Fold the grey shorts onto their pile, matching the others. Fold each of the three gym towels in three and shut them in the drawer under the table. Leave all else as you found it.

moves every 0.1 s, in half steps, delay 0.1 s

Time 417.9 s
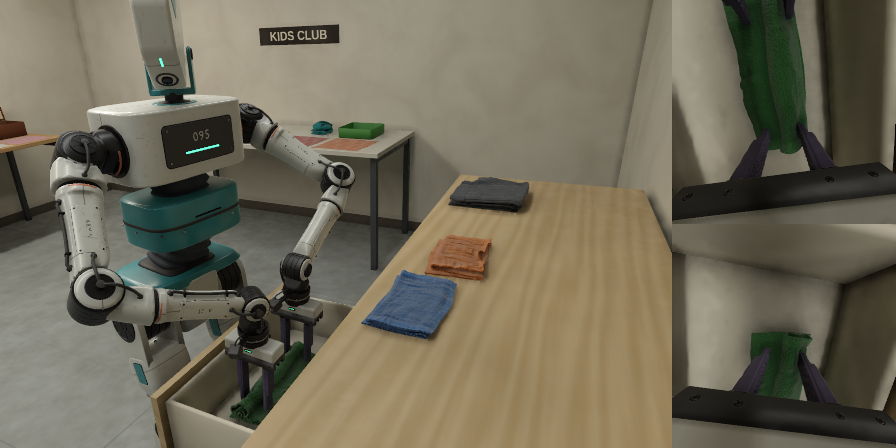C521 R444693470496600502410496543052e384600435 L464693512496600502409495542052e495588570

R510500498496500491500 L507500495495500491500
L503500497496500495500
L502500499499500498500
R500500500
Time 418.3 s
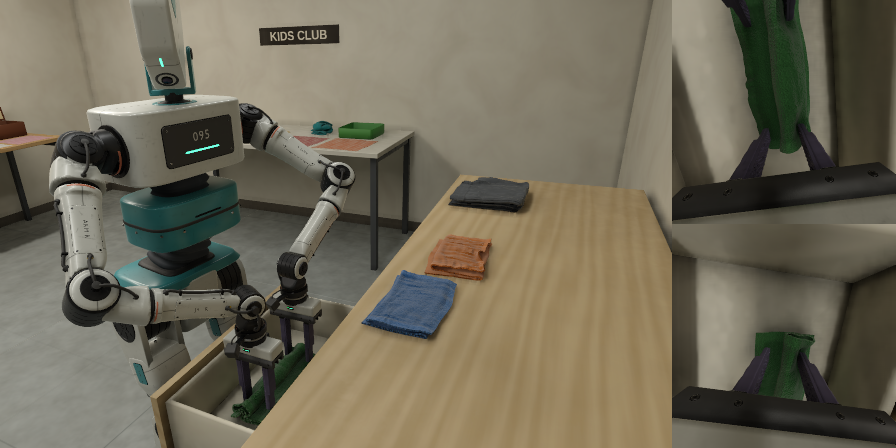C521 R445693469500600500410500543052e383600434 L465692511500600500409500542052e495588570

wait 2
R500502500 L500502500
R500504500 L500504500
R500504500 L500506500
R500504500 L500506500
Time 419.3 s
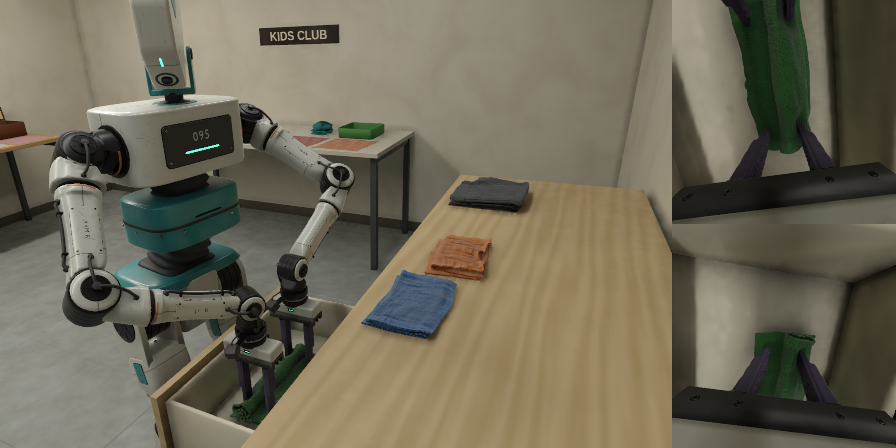C521 R445693469500600500410500543052e383600435 L465694511500600500409500542052e494589570

L500504500
hold
hold
R500502500 L500502500
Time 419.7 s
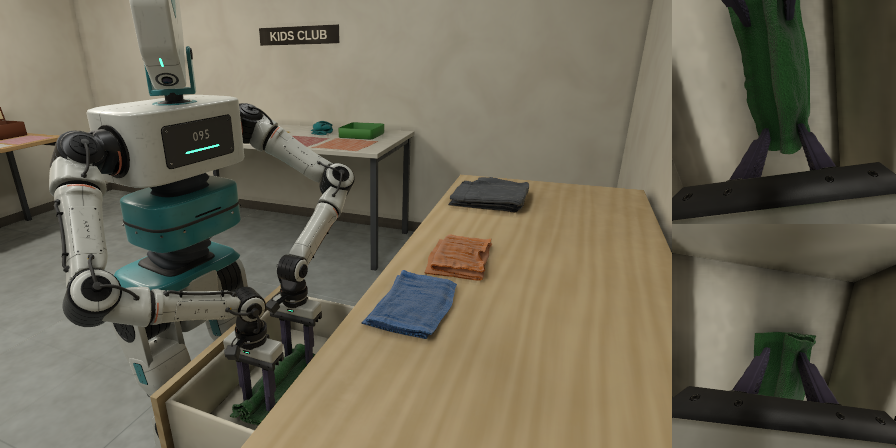C521 R445694470500600500410500543052e384600435 L465694511500600500409500542052e494589570

R500504500 L500504500
hold
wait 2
R501502497
L500504500
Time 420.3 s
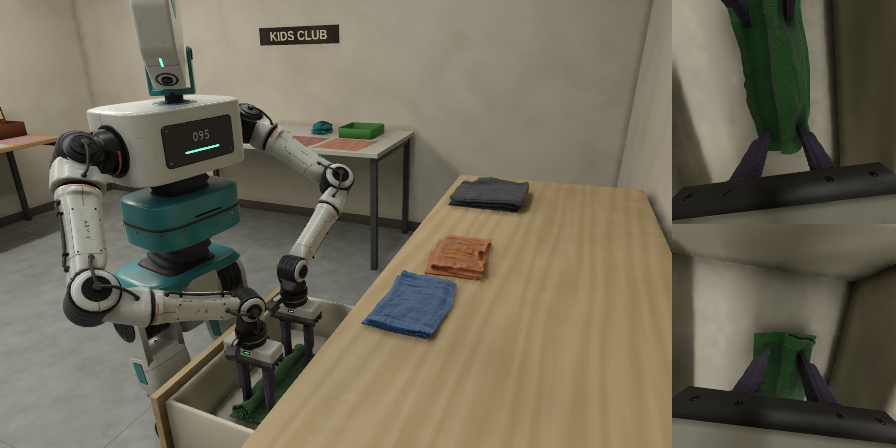C521 R445694470500600500410500543052e383601435 L465694511500600500409500542052e494589570

R500504500
L500504500
hold
R502504499 L501506502
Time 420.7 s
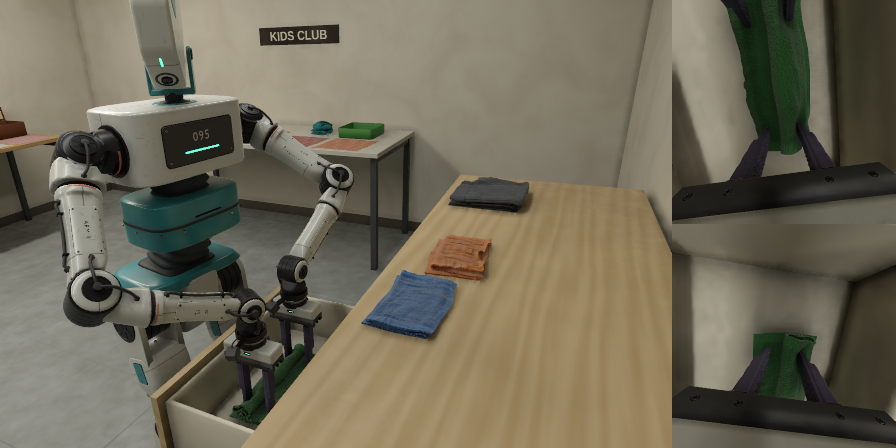C521 R445695470500600500410500543052e384601435 L465695511500600500409500542052e494589570

hold
R500504500
hold
L502506499
R500504500
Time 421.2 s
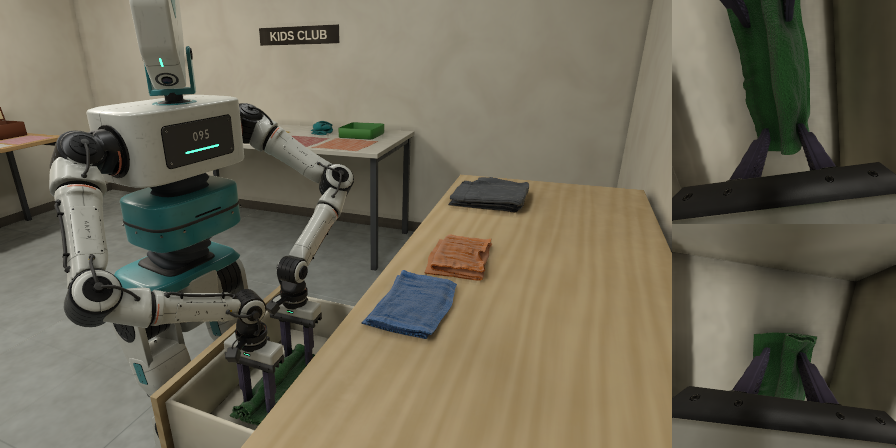C521 R445695470500600500410500543052e384601435 L465695511500600500409500542052e494590570

hold
L501504502
hold
R499504498
L501506502
hold
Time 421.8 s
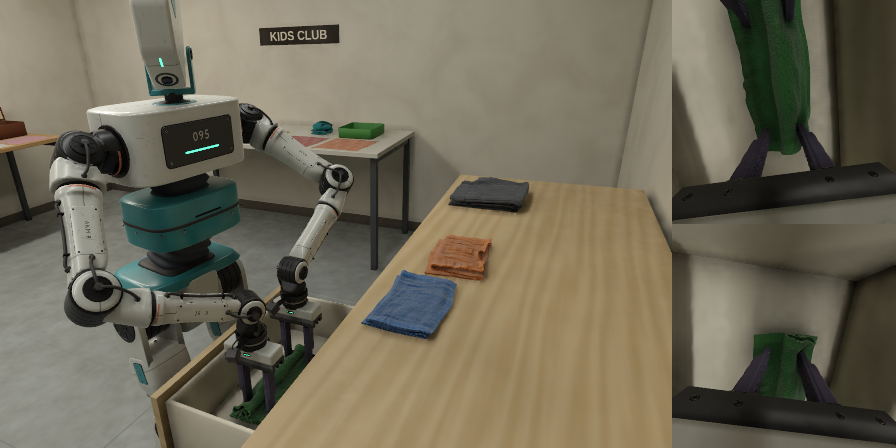C521 R445696470500600500410500543052e384601435 L465695511500600500409500542052e493590570

hold
R502502499498500501534 L503504501502500499534
R505504496 L508504499
R510504494 L511504496499500498500
R514502492499500498500 L515504494
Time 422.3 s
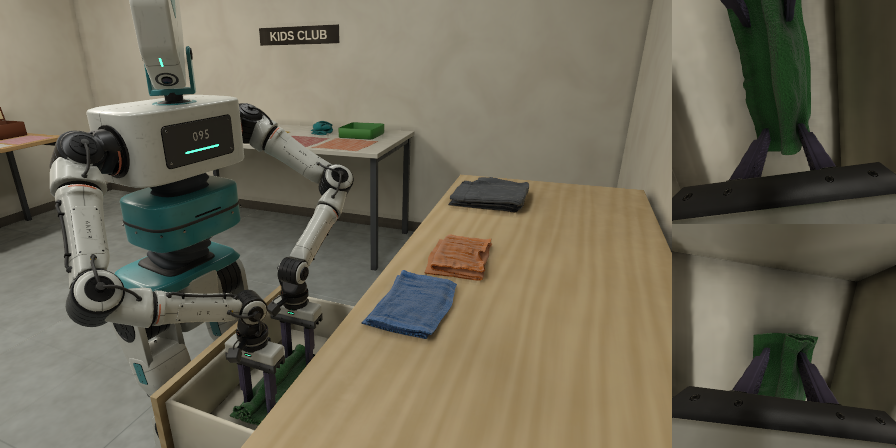C521 R446696469499600500410500543055e385601436 L466695511500600500409500542072e493590569

R514502492 L514504497
R507504497 L509502496
L506504498
hold
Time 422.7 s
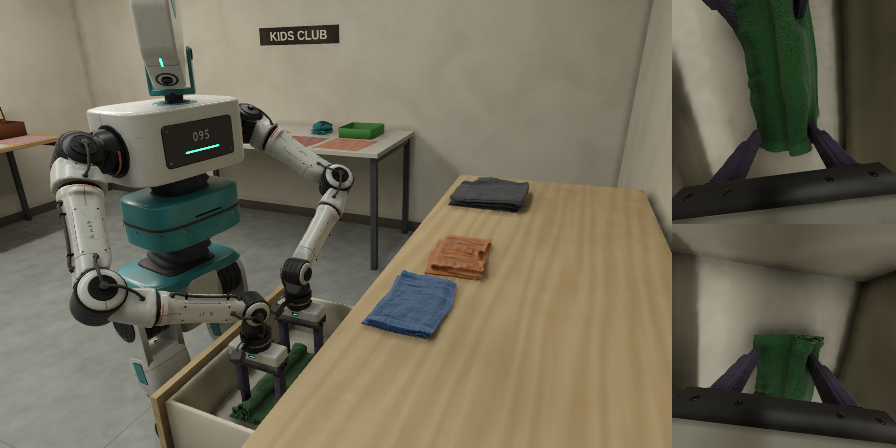C521 R448696468500600500410500543086e386601436 L468696510500600500409500542086e493590569

hold
hold
R500494500 L500496500
R500488500502500499500 L500488500
R501484497 L500484500
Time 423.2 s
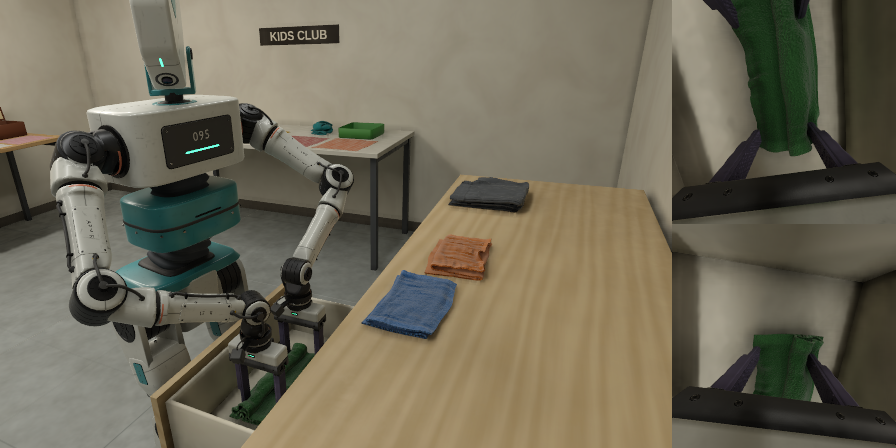C521 R448695468500600500410500543086e385601436 L468695510500600500409500542086e494589569

R502484499 L500484500
R501490502 L499490498
hold
hold
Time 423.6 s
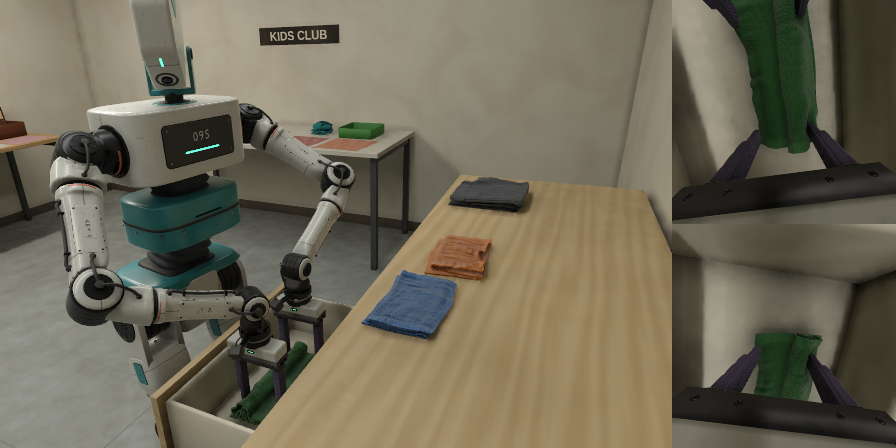C521 R448693468500600500410500543086e385600435 L468693510501600500409501542086e495588570

hold
hold
R494498502502500506494 L493500503502502506494
R490498506504500509500 L485498506504502511500
